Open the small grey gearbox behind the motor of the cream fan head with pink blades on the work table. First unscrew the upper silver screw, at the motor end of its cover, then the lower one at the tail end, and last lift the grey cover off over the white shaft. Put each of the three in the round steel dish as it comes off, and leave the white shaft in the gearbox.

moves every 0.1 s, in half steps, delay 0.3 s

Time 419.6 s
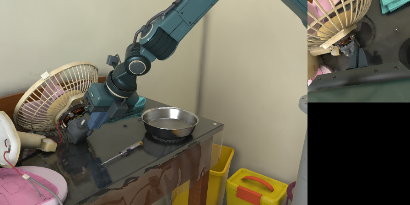C520 R470589461455582534569508572005

R500500500545418466500
R500500500545420466500
R500500500545418466500
R500500500545418466500
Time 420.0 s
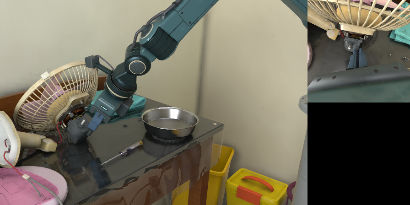C520 R470589461454582534515469594005

R500502500545418466500
R500502500545418466500
R500502500546418465500
R500502500546418465500
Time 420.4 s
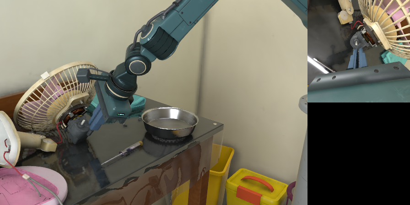C520 R470589461454582534454445570005

R500502500545420466500
R500502500545420466500
R500502500546418465500
R500502500545418466500
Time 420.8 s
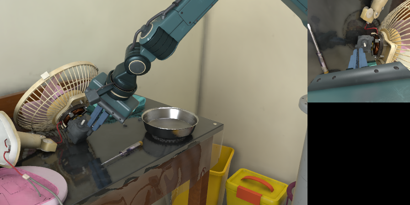C520 R470589461454582534415448512005

R500502500545418466500
R500502500545418466500
R500502500546418465500
R500502500546418465500
